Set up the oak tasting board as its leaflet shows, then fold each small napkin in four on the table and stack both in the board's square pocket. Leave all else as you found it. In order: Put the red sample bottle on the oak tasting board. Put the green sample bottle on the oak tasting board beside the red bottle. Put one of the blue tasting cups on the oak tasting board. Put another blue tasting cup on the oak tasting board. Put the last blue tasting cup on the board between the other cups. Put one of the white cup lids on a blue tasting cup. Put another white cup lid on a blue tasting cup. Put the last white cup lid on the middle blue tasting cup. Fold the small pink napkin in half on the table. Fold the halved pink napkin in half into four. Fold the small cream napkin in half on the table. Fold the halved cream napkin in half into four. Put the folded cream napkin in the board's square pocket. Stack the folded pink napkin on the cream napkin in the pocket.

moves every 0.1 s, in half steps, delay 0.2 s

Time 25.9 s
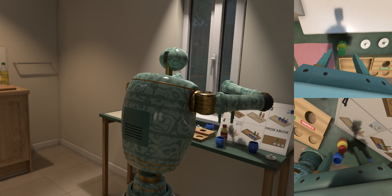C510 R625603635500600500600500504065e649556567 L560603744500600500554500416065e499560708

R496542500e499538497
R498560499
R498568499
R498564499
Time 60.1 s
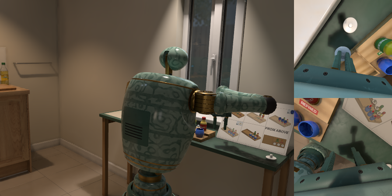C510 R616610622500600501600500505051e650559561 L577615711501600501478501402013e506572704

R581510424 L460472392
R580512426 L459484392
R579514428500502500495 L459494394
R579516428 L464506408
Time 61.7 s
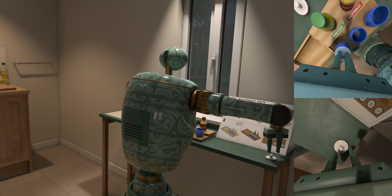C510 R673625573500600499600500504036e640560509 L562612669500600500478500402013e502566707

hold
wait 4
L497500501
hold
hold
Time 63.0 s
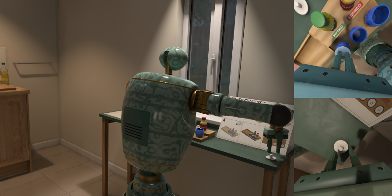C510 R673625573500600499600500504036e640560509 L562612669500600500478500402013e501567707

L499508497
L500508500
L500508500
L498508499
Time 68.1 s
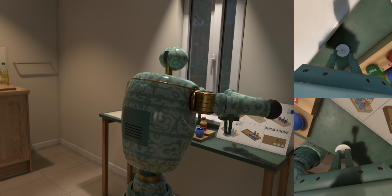C510 R619613619500600500600500504013e651561557 L599625707500600500478500402036e528574693

R415484576
R416486572e463490604
R424492565e461496590
R440500552e465502570
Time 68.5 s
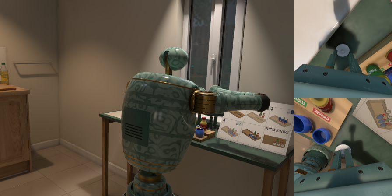C510 R600610635500600500600500504013e645557581 L599625707500600500478500402036e528574693

R463506533
R483512516
R494510504
R497504501
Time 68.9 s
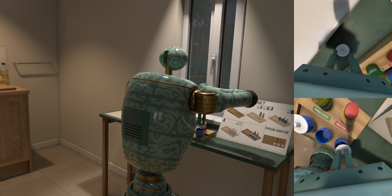C510 R590610644500600500600500504013e639557591 L599625707500600500478500402036e528574693

hold
R500500500
hold
hold
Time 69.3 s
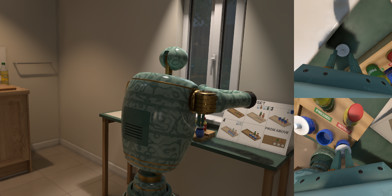C510 R589612645500600500600500504013e639558592 L599625707500600500478500402036e528574693

hold
R499502502
R499506502
R497510501
R498510499
R498508499
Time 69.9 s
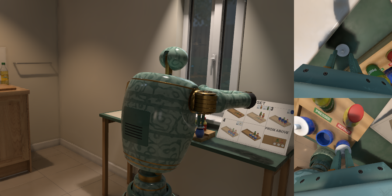C510 R589613645500600500600500504013e639559592 L599625707500600500478500402036e528574693

R500508500
R500508500
R498508499
R498504499
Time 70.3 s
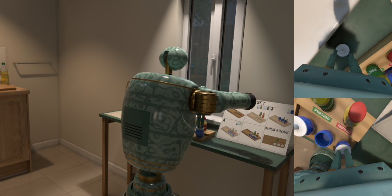C510 R589615645500600500600500504013e639561592 L599625707500600500478500402036e528574693

hold
hold
R498500499500500500511 L498506499
L497514501
R501492498 L497524501
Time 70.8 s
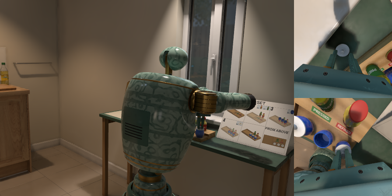C510 R589616645500600500600500504013e638561592 L599625707500600500478500402036e528574693

R504480497 L497530501498498499500
R514466489 L498526499
R528456480500500500503 L498518499500500500472
R547450465 L501508498
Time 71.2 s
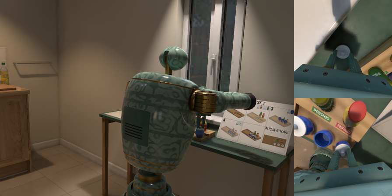C510 R589613645500600500600500504024e639558591 L599630707500600499479500402036e528577692

R561450455e531472435
R570450450e531476426
R575454449498500499504e529480421
R577458445 L498490499
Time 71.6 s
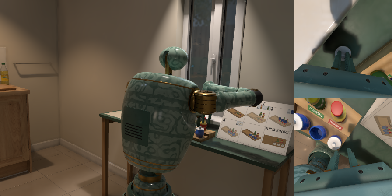C510 R598604639500600501600500504027e644553582 L599632707500600500478500402013e528578692

R581464442 L498478499500500500504
R582472441 L498458499
R584478441498500499504 L498440499
R584486441 L498418499
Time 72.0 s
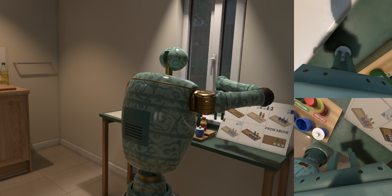C510 R617595627500600501600500504031e650549560 L599629707500600500478500402013e528576693

R581492442 L497404496
R570502450 L490400479
R553508462 L481406463
R532512476 L472420445
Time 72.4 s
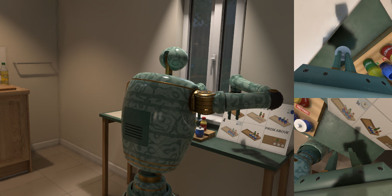C510 R633592616500600500600500504035e651550547 L598614707501600500478500402013e528569695

R514512489 L465432428
R504508496 L458446418
R501504498 L457458413
L455476408e482474509
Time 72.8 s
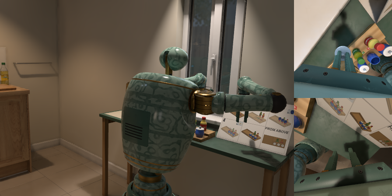C510 R641595611500600500600500504035e651552540 L594597696501600500478501402013e523558699

L452494404e486488506
L452514404e491500504
L454532409
L460552419
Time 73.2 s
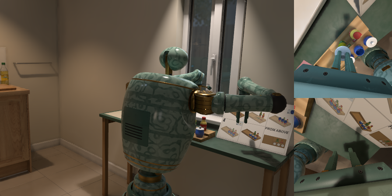C510 R641595611500600500600500504035e651552540 L584592675501600500478500402013e518552701

L469562433
L479566453
L489560474498500499500
L494544490e496544498
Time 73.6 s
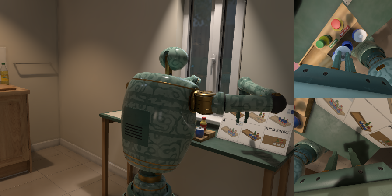C510 R641595611500600500600500504035e651552540 L577601660500600500478500402013e519557701

L497526496
L498512499
L498504499
hold
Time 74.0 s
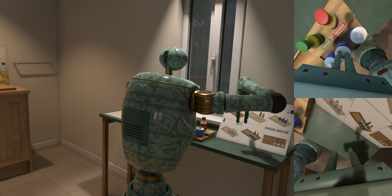C510 R641595611500600500600500504035e651552540 L576611657500600499478499402013e519565700

L500500500
hold
hold
hold
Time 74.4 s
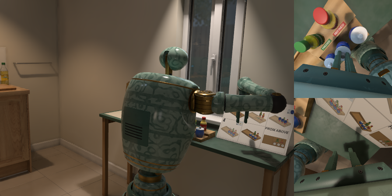C510 R641595611500600500600500504035e651552540 L576612657500600499478500402013e519565700

L499504497
L499508497
L499510497
L498508499
L498508499
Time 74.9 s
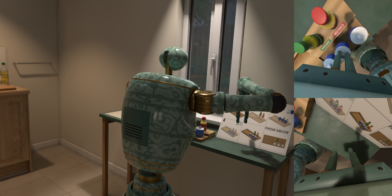C510 R641595611500600500600500504035e651552540 L576613657500600499478499402013e519567700

L498508499
L500508500
L500508500
L498508499
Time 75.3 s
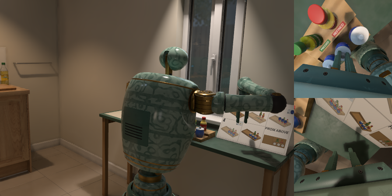C510 R641595611500600500600500504035e651552540 L575615657500600499478499402013e519568700

hold
hold
R494498508500496500500 L498502499500500500511
R486498518500490500503 L498500499
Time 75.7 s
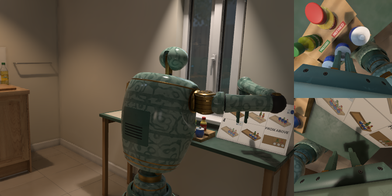C510 R641595611500600500600500504035e651552540 L576616657500600500478500402013e518569700

R476496535500482500500 L500492500
R463496551500474500500 L499478502
R451494569502464501500e501508581 L500460509500506500500
R443494581502458501500 L501446521500512500506
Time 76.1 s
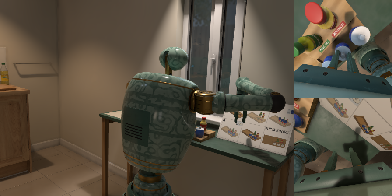C510 R637595616500600499599500513038e651552548 L576615657500600500478500402024e519567700

R438496587502456501500 L502440544500524500500
R437494589500454500503 L502440566500536500506e476478512
R437494589500454500500 L503446582501544503500e473490513
R438496587503454499500 L504456589501548503504
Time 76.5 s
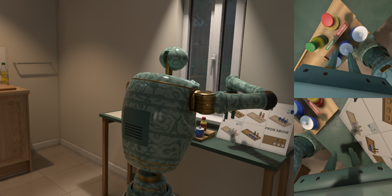C510 R627594631500600500592501539038e650553563 L576606662501600500469500405030e517561702

R449502575503460499500 L504468581502544501500
R459506560502470501500 L503478564503536499500
R473512536502482501500 L502494541502522501500
R487514516503490499500 L501506521502510501500
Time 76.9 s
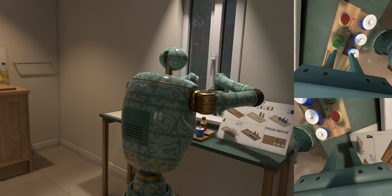C510 R614594649500600499575500566041e643554584 L576596679500600499440499420040e512560704

R498510504 L501508507
R498504499 L500504500501502498500
R498500499 L498500499
hold
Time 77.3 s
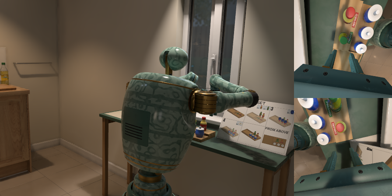C510 R610596654500600500568500573041e640557589 L577596685500600500432500427040e510562704

hold
hold
B500502500
B500507500
B500515500
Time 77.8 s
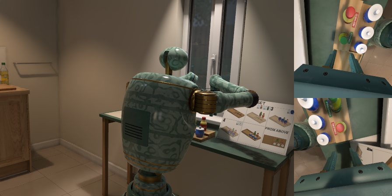C510 R610596654500600500568500573041e640557589 L576596686500600500431500427040e510562705

L497500501 B501523500
B501531500
B501538499
B501545499
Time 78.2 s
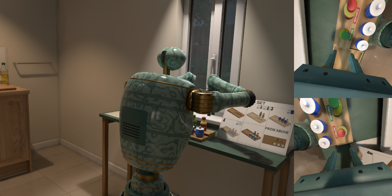C510 R605596659500600500568500573041e634557596 L571596691500600500431500427040e504562711

B501551500
B501556500
B501561499
B502564499
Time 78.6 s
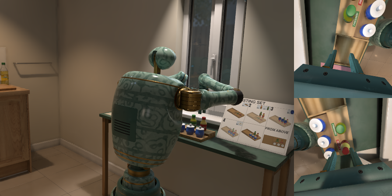C510 R591596672500600500568500573041e619557610 L557597704500600500431500427040e489562725

B502567500
B502569500
B501569499
B501568499
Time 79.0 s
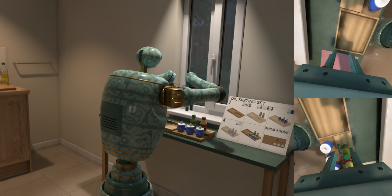C510 R571597691500600500569500573041e598557629 L537597723500600500431500427040e469562745

B502567500
B502565500
B501562499
B501557499
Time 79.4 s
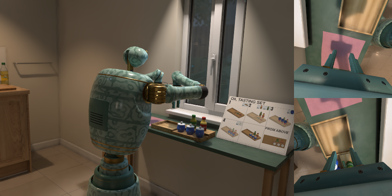C510 R553596709500600500569500573041e583557644 L519596741500600500431500428040e453562760

B501552500
B501545500
B501539500
B501533500
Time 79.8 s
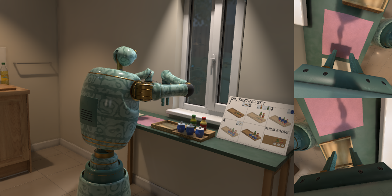C510 R535596726500600500569500573041e565557661 L502597758500600500431500428040e436562777

B501524500
B500516500
B500508500
hold
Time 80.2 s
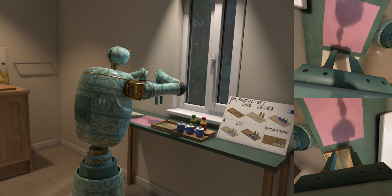C510 R524596736500600500569500573041e554557672 L491597768500600500431500428040e425562788

hold
hold
hold
R498506499 L498506499
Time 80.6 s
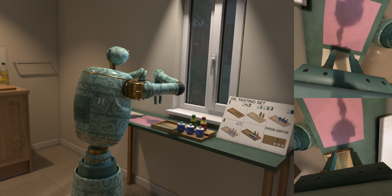C510 R524596737500600500569500572041e554557672 L490597769500600500431500428040e424562788

R498518499 L498518499
R497536501 L497536501
R497552501 L497550501
R497570501 L497568501
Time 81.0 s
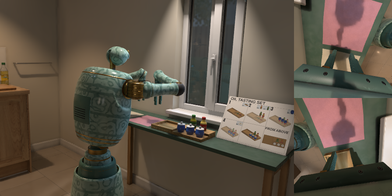C510 R524599737500600500569500572041e554560672 L490599769500600500431500428040e424565788

R496580503 L497578501
R496574503 L496574503e488566487
R497562501 L496562503e491556487
R497540501 L497540501e494536490
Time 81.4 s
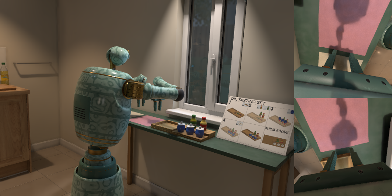C510 R523612737500600500569500572041e553568672 L490612769500600500431500428040e422574787

R498524499 L498522499
R498510499 L498510499
R498504499 L499504497
hold
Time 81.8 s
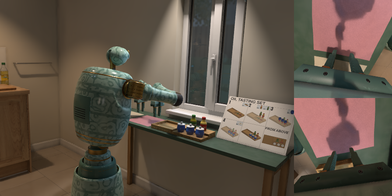C510 R523622738500600500569500573041e552575671 L489622770500600500431500428040e421582785

hold
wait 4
R499498502
hold
hold
